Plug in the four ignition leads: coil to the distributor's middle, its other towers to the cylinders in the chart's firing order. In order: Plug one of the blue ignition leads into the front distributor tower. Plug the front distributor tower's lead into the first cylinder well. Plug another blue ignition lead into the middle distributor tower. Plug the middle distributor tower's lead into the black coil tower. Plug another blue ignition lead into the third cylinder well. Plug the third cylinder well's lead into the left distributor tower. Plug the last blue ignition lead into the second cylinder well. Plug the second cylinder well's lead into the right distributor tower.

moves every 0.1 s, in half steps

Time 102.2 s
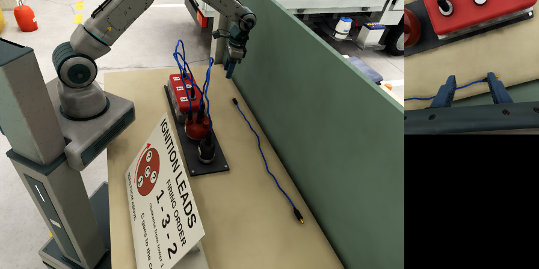C543 R532664518484599500501500600052e470564488

R483550497503580514500
R490548503505578515500
R500546509508578516500
R511544514513578518500
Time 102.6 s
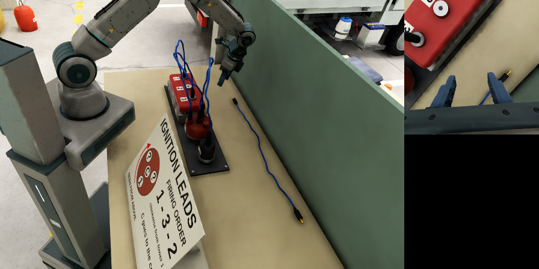C543 R530674518477596515554500584052e474568488

R526542521518576518500
R537540526521574516500
R548540534528574515500
R556540537530574512500
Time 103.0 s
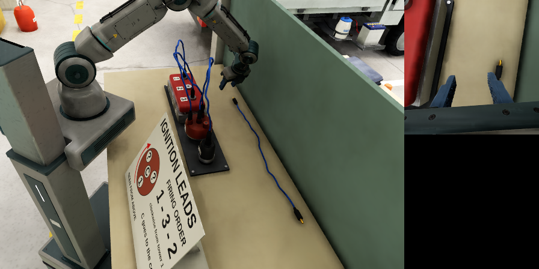C543 R536681523479591536587500550052e482576483

R562544536531570509500
R561548535531564505500
R551554526527554500500
R536552518521542498500
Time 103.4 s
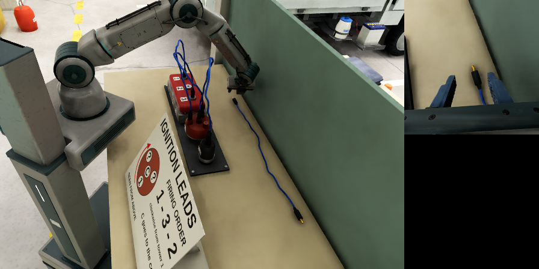C543 R548691530497579561600501504052e489585476

R518534509513524498500
R506514504
hold
hold
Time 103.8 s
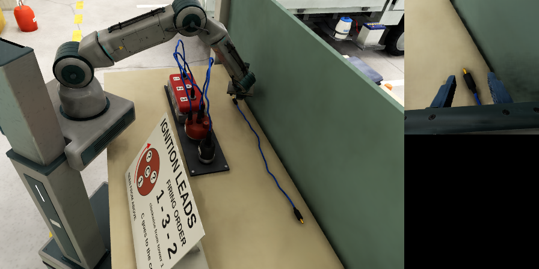C543 R552697531507574567599501489052e492588473

R496520511499500498483
R494542519
R494552519
R498542510
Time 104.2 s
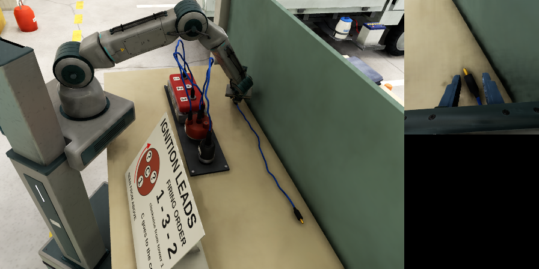C543 R551704534507574566599500489035e493593475

R499530503
R498522501
R500512500
hold
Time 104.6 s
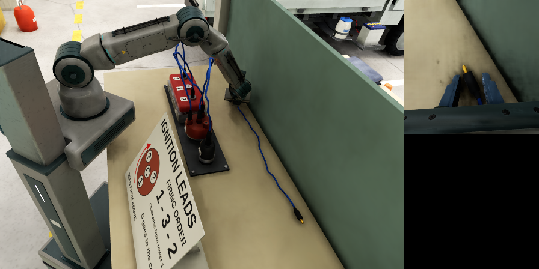C543 R551708535508574566599500489035e494597475

R500502500500500500465
hold
hold
hold
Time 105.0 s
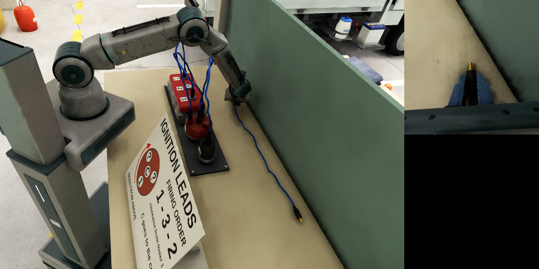C543 R551708535508574567599500489016e494597475

hold
hold
R497470499494502501500
R492438502484504503500
R479410503469510504500
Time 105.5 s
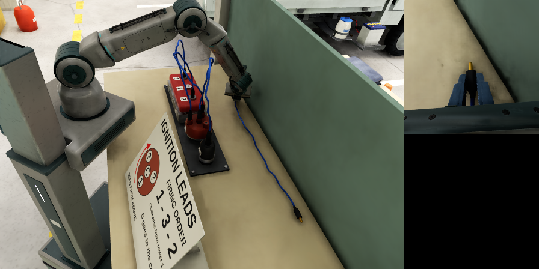C543 R550701534508579561599500487016e492591478

R465408506459514507500
R456408506451516509500
R452412501447518510500
R450410498448520512500
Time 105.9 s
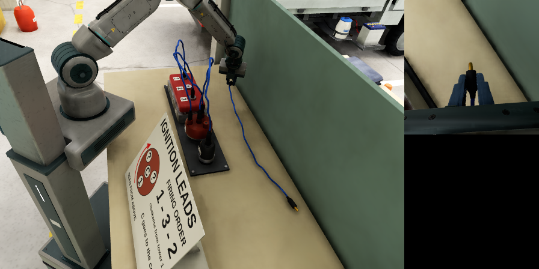C543 R540682535508595531597500475016e472573498

R447406492449522514500
R446398484450524516500
R441392480451526517500
R437398475452528521500
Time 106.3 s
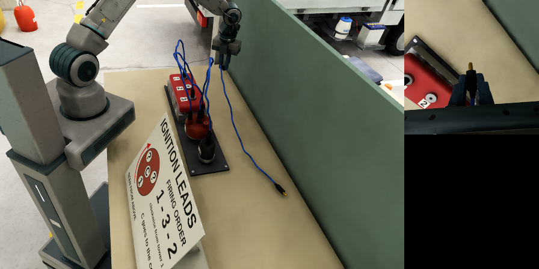C543 R529662532499600497591500459016e454567512

R431412473453528523500
R427438473454526525500
R421466474453524527500
R415502477455524531500
